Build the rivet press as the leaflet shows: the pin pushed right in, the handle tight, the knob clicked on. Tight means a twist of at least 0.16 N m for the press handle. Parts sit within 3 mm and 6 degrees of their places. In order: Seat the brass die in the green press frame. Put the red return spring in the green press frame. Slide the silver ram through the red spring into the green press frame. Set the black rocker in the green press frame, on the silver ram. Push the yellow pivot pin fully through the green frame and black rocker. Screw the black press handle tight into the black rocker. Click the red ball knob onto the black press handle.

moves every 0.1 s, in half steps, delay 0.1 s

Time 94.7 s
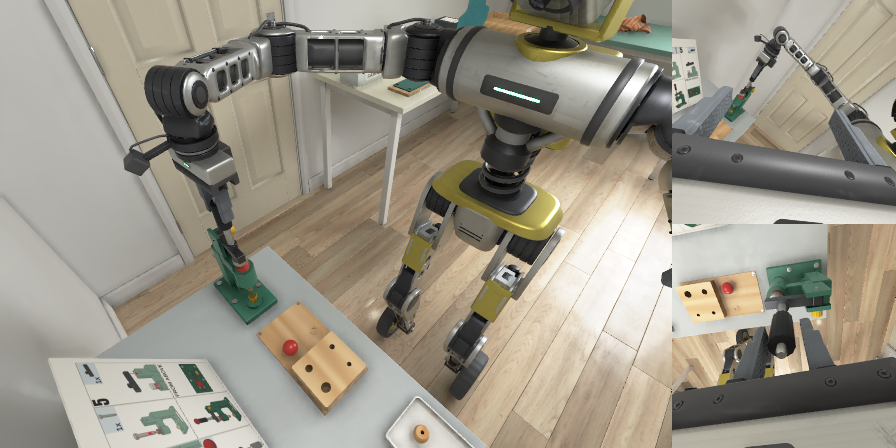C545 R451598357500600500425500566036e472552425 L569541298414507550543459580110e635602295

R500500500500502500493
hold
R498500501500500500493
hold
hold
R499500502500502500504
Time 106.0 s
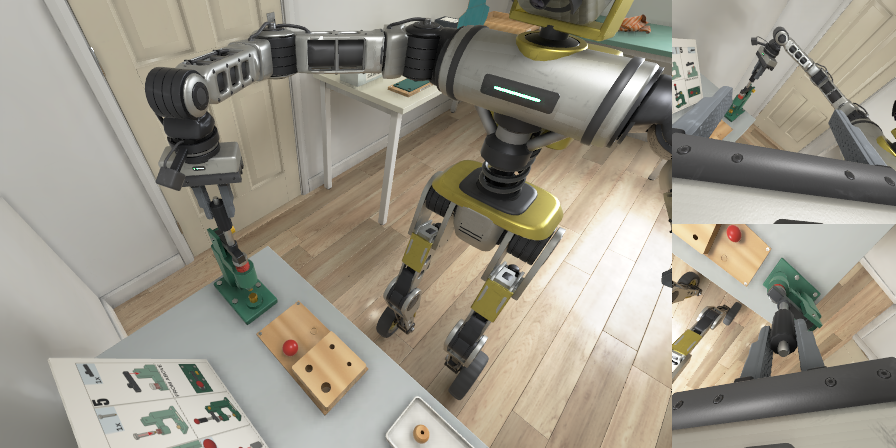C545 R451599357500600500401500489025e472553425 L569541298414507550543459580110e635602295

R505500506
R506500508500500500500
R507500506501500498517
R505500506
hold
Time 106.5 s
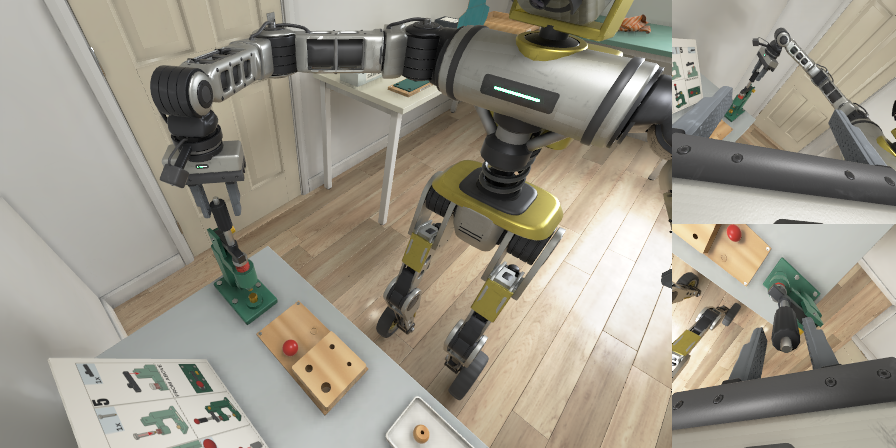C545 R452599358500600499401500489042e472553427 L569541298414507550543459580110e635602295

R501492498500484500500
R500478500500460500500
R500462500500432500500
R500450500500410500500e502474494
R500446500500396500500e502468492
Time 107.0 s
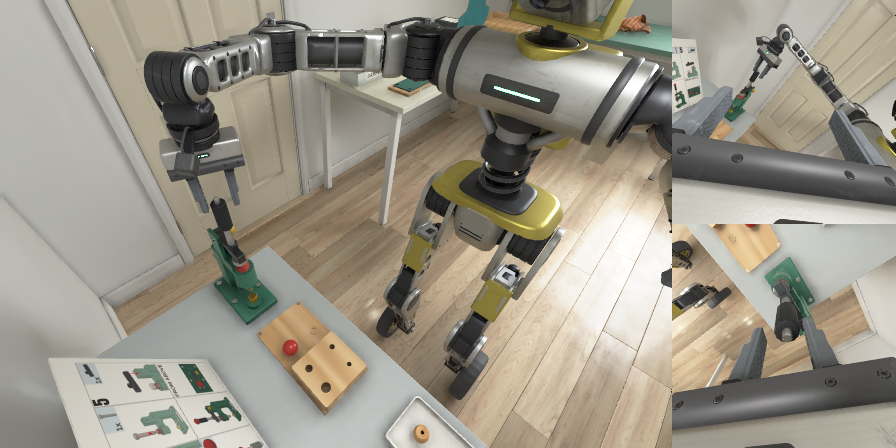C545 R452593358500600499411500454042e472552426 L569541298414507550543459580110e635602295

R500444500500390500500
R504448499500388500500
R506452500499388502500
R515470498498388506500
R526494497496388507500
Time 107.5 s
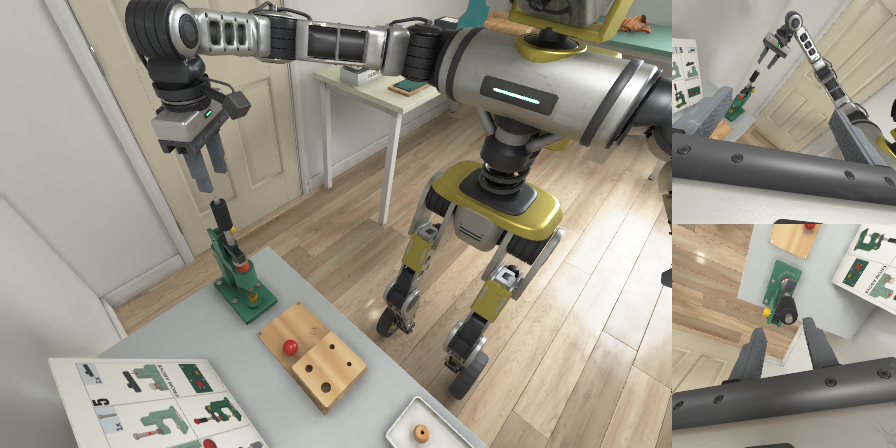C545 R453579358499600499491499400042e473546425 L569541298414507550543459580110e635602295

R535516494495388509500e498508522
R540528493495388511500e498510522
R542534492496388513500e498518522
R543538490498390514500e499516518
R539538487499390516500
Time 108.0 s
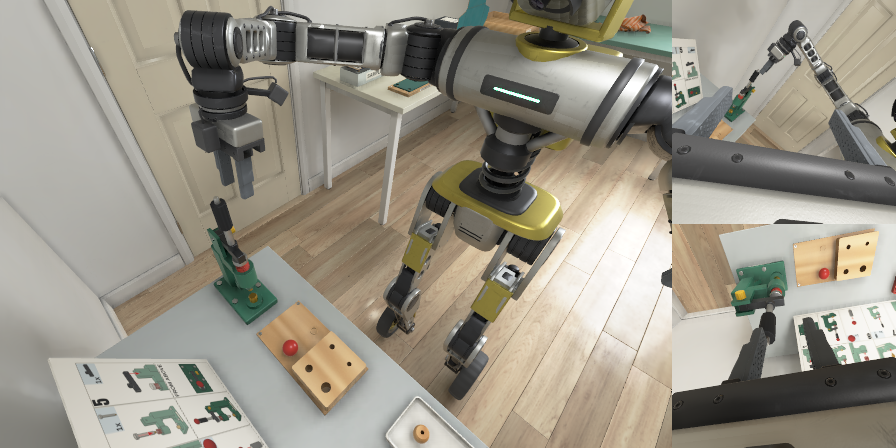C545 R464586356493599491586501449042e472549431 L569541298414507550543459580110e635602295

R538540486501390519500
R536540484500390521500
R533542481501390523500
R531542480505392526500e499512502
R530544477506392529500e499510496
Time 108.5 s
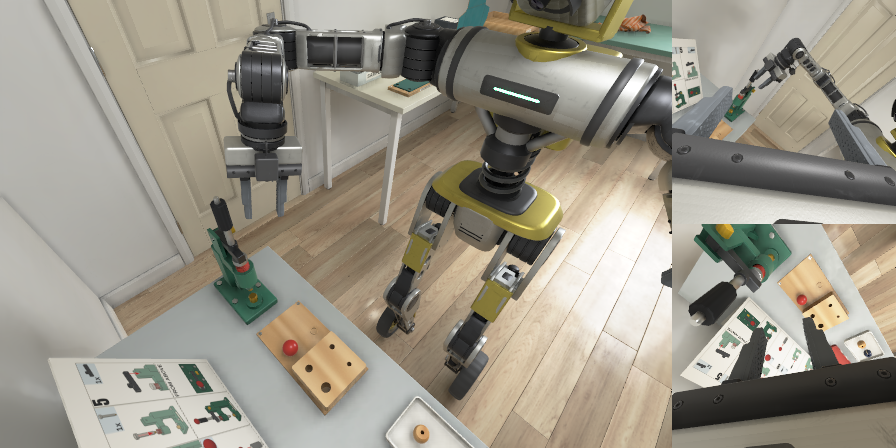C545 R473597351486597482587521545042e472554432 L569541298414507550543459580110e635602295

R526546476508392529500e502510494
R524548474509394532500
R521548471509394534500
R520550468511394534500
R517554465514396538500
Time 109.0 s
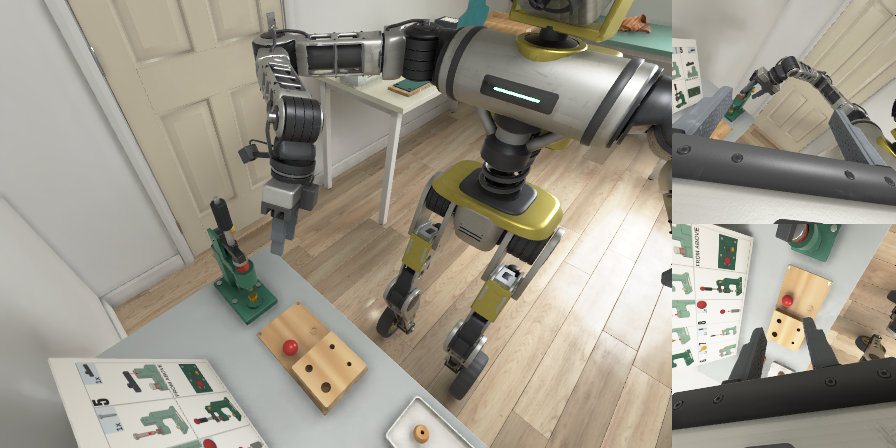C545 R479609345481594474513529595042e472557430 L569541298414507550543459580110e635602295

R513556462513398539500
R507570462514406538500e502516471
R503586463513420533500e504520464
R498598464509440526500
R493602469505460518500
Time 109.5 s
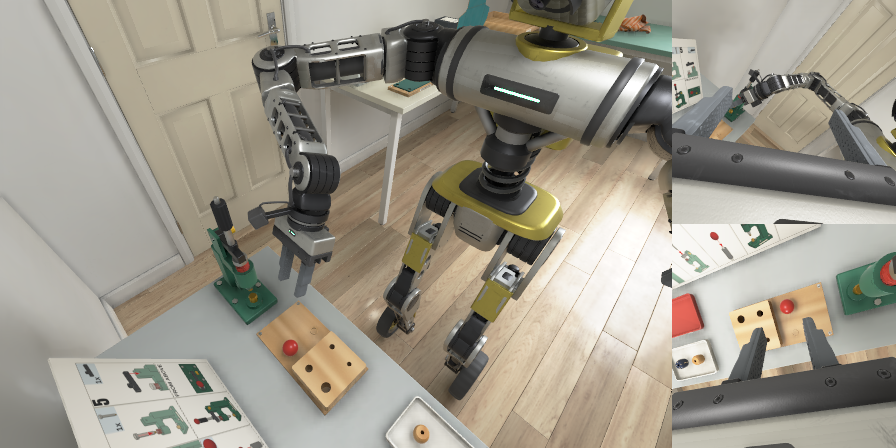C545 R481628335475591466431508572042e473562422 L569541298414507550543459580110e635602295

R489604474505476512500
R488604478502486507500
R489594482501492502500
R489580486
R492550491499500502500
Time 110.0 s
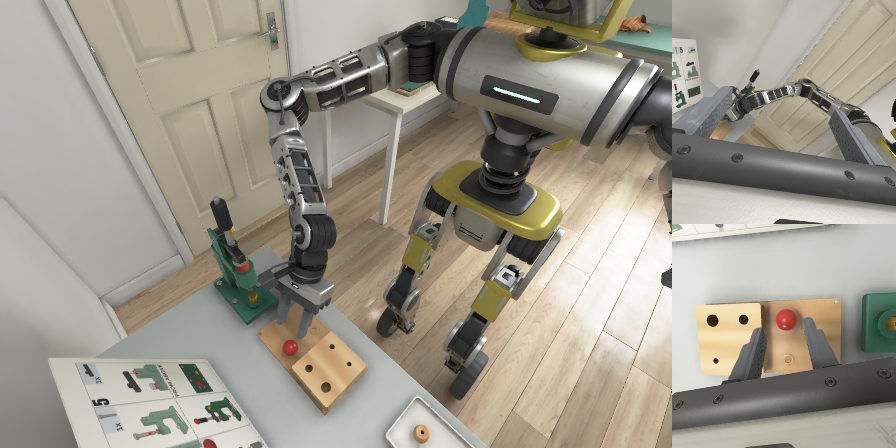C545 R479654329475590465419500558042e476574413 L569541298414507550543459580110e635602295

R497520497
hold
hold
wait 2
R495524494
R493548489
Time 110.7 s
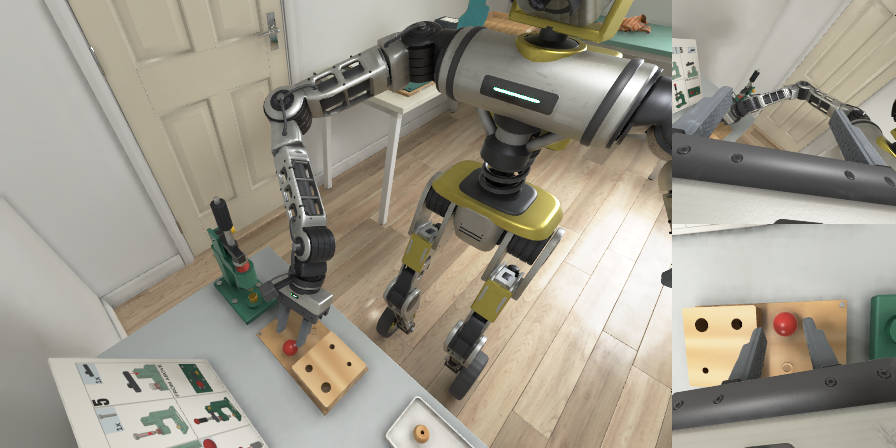C545 R478659328474590464419500559042e478578410 L569541298414507550543459580110e635602295

R493554489
R494542492
R497524497
R501508498
hold
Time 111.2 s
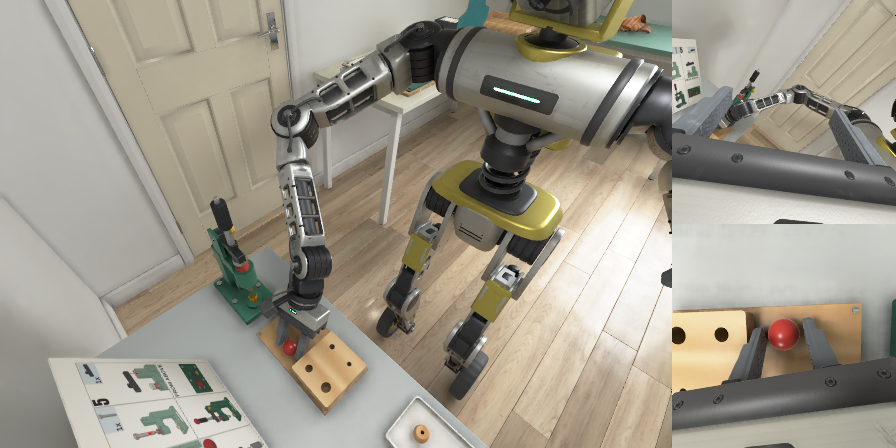C545 R476669326474590464419500559042e481583407 L569541298414507550543459580110e635602295

R500500500500500500460
R500500500500500500460
R500500500500500500468
hold
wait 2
R500472500
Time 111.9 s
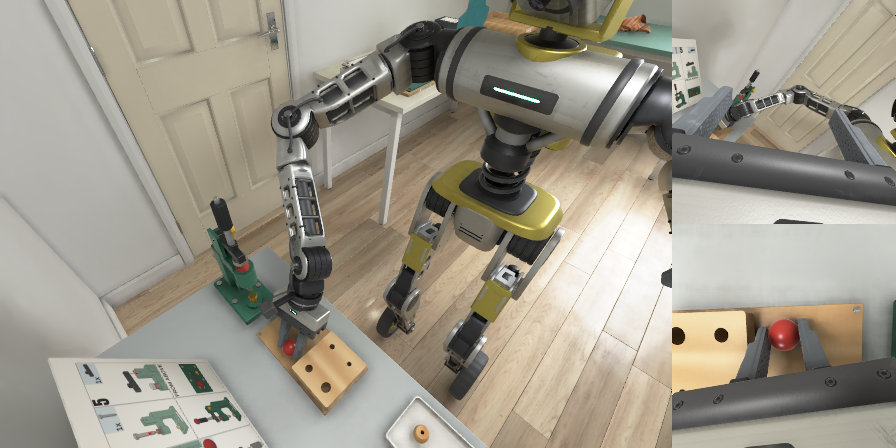C545 R477669326474590464419500559031e481583407 L569541298414507550543459580110e635602295

R499440502
R496412505
R496400507501502498500e475438520
R493394510501504498500e478440525
R489394516500506500500e481444530
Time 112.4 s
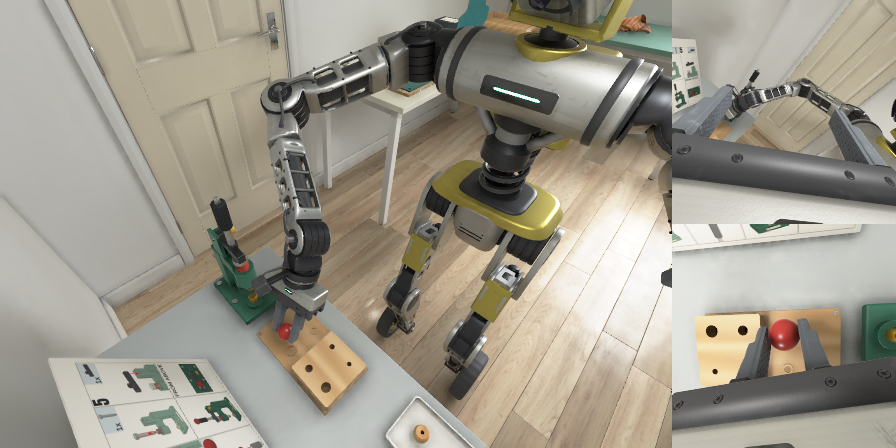C545 R476650327474590464420500559031e477574411 L569541298414507550543459580110e635602295

R487396521500506500500
R484396525502508501500
R483396530502510501500
R482398534500512500500
R478402539500512500500
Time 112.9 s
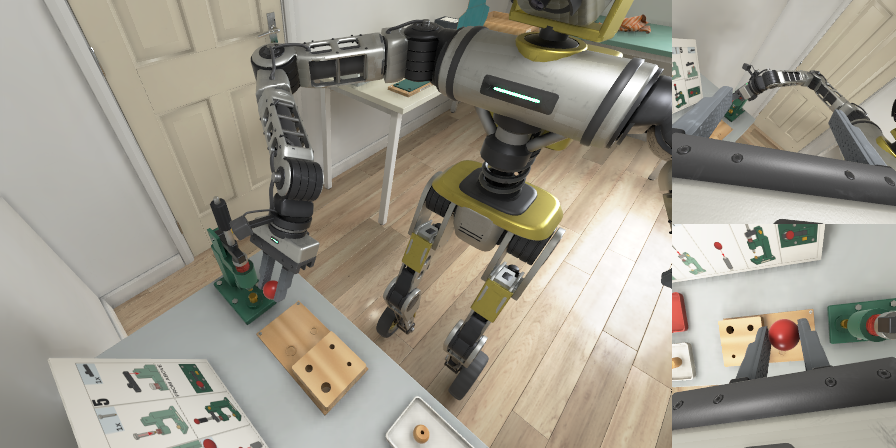C545 R472619334471590467425500566031e472558422 L569541298414507550543459580110e635602295

R475406543500514500500
R472408546500516500500
R471408550501516498500e503456547
R469410555501516498500
R468414557502518501500
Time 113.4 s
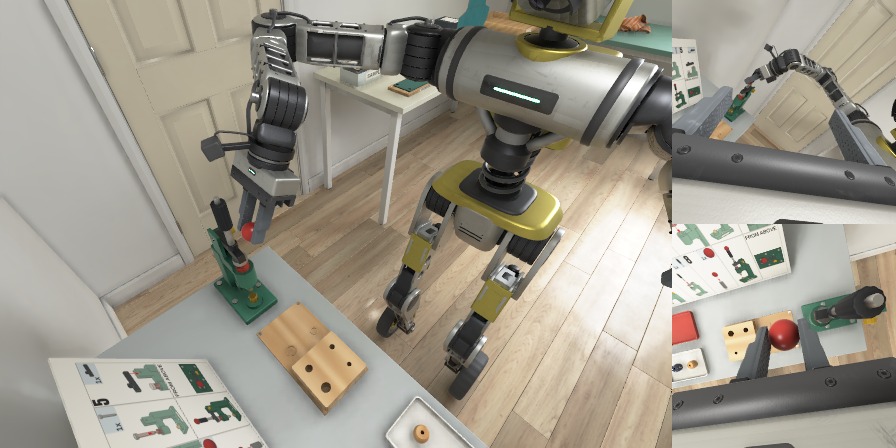C545 R465596346468590470434501575031e472549432 L569541298414507550543459580110e635602295

R466418557502518501500
R469426555500518500500
R474462545500514500500
R483500528500510500500
R492514514
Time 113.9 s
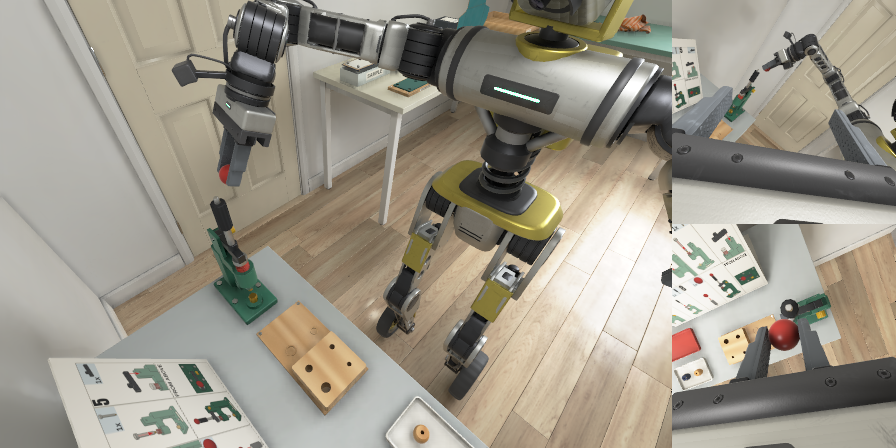C545 R457580359464590476445500584031e474543443 L569541298414507550543459580110e635602295

R497508503
hold
hold
hold
R484502489
R468506480
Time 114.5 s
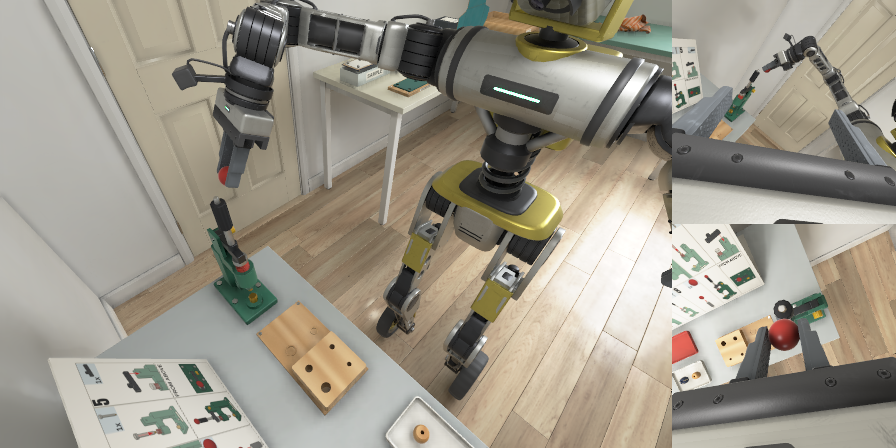C545 R456582360463590476446500584031e474544444 L569541298414507550543459580110e635602295

R466514480
R475520484
R488520492
R495520496
R498512499
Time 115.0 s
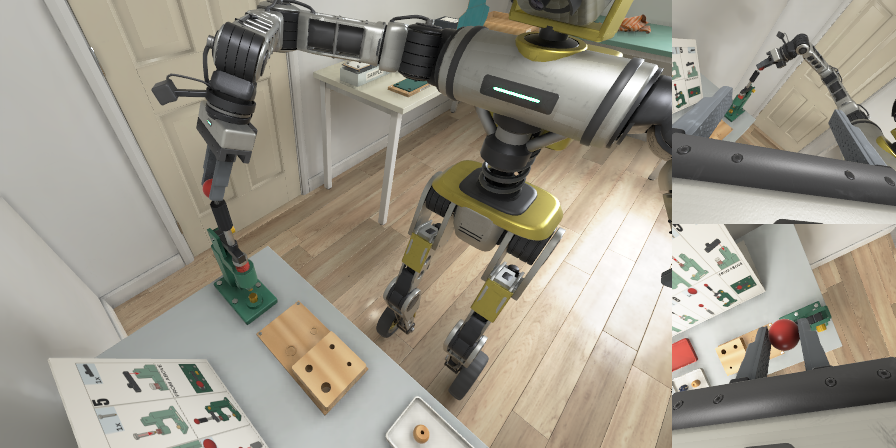C545 R450586356463590476446500584031e473546441 L569541298414507550543459580110e635602295

hold
hold
R502512501
R502524501
R500528500
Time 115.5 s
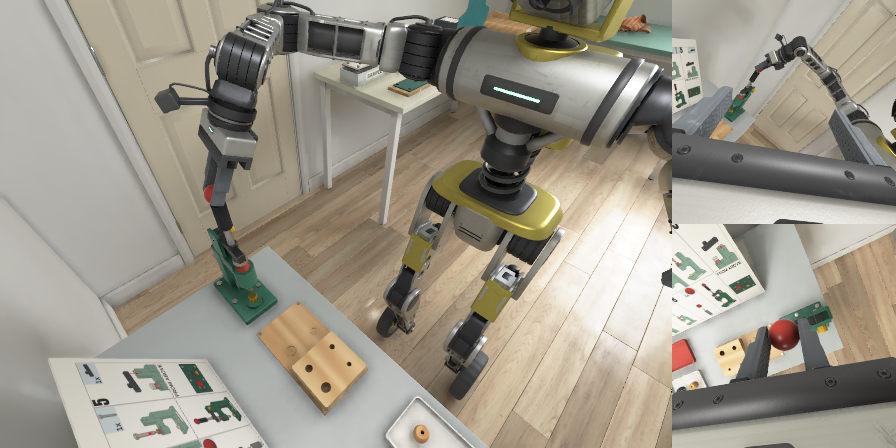C545 R450589356463590476446501584031e473547441 L569541298414507550543459580110e635602295

R500534500
hold
R499534502
hold
hold
R500522500
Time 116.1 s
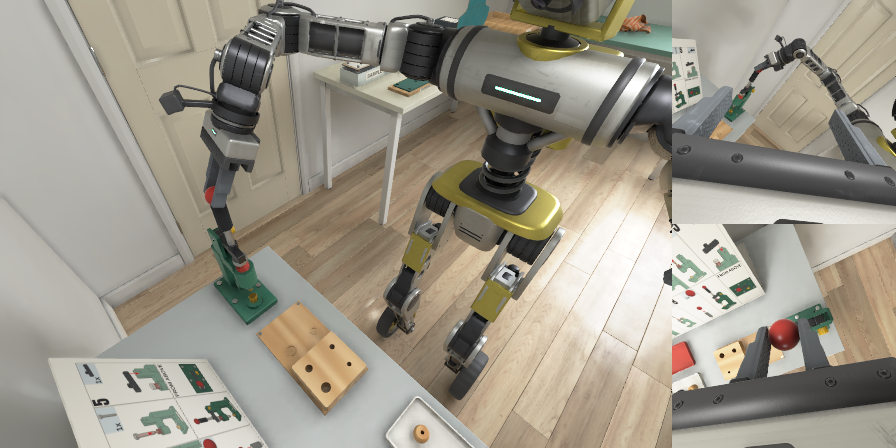C545 R450589356461589475446500584031e473547441 L570541298414507550543459580110e635602295

R500512500
R500502500e501492498
R500492500
hold
R500490500
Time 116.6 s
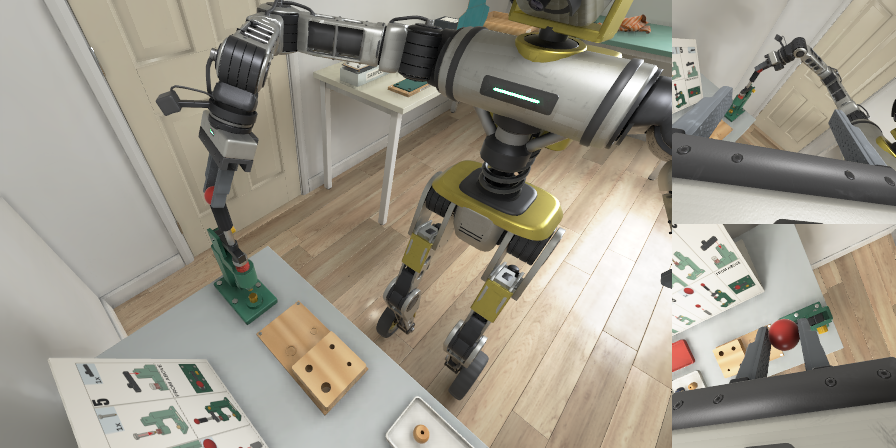C545 R450589356463590476446500584031e473546441 L569541297414507550543459580110e635602295

R502492501
hold
R502500501
hold
hold
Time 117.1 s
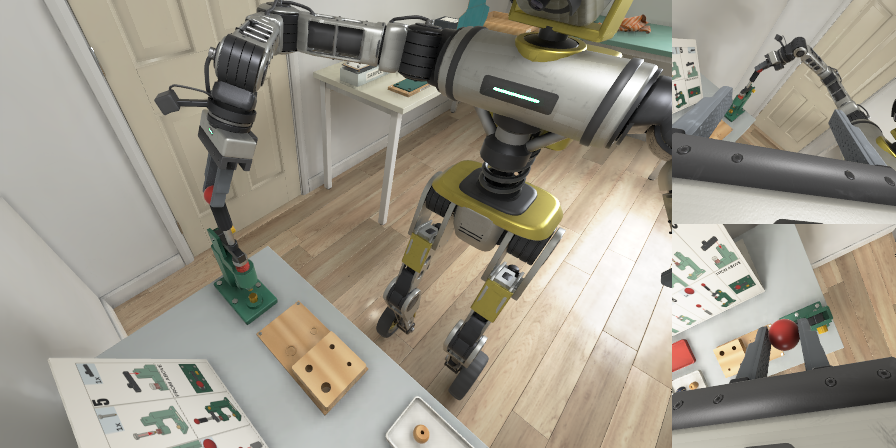C545 R450589356463590476446501584031e473546441 L569541297414507550543459580110e635602295

R500496500
R500500500
hold
hold
hold
R502498501500500500521
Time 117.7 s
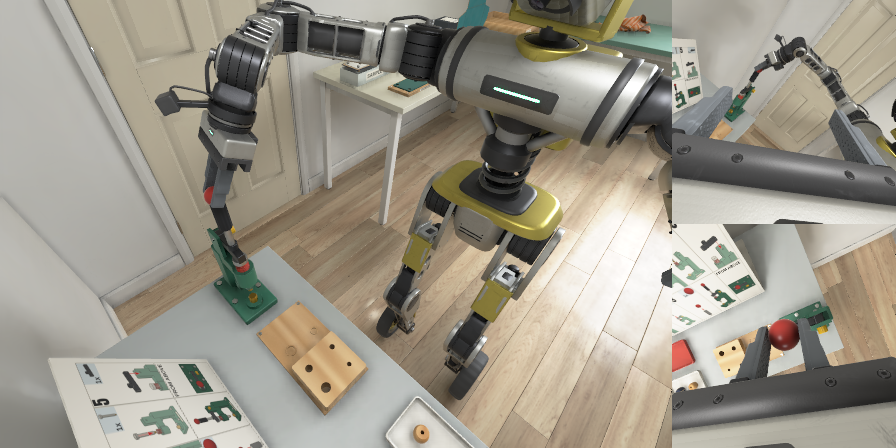C545 R450589356463590476446500584031e473546441 L569541298414507550543459580110e635602295

hold
hold
R499502502
hold
R505488504
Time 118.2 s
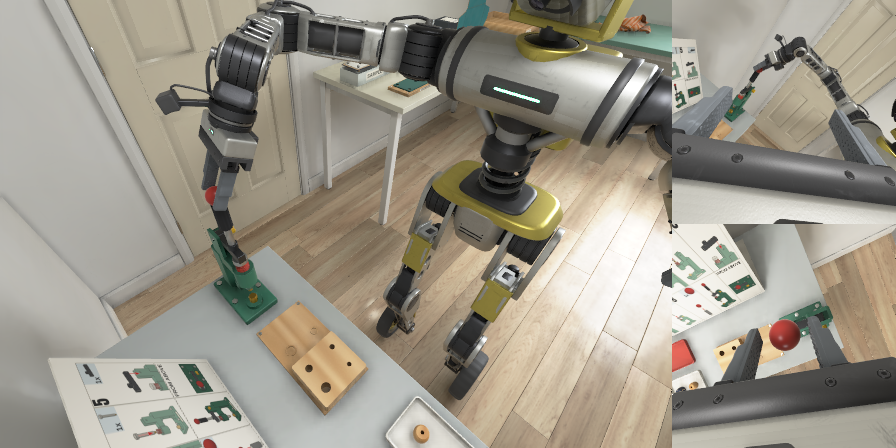C545 R450588356463590476446500584052e473546441 L569541298414507550543459580110e635602295

R514468508
R530454517
R548452529
R558458536
R561468539
